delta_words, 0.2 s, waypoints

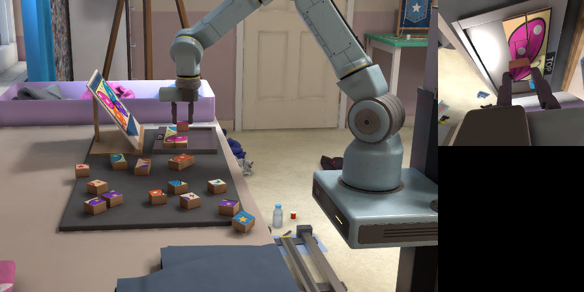R -80 397 1526, 0 100 0, -100 0 -4, 31. Camera 482, 0 30 96, 100 -1 0

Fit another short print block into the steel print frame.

R down 8 away 12 tipaway 0 close 4
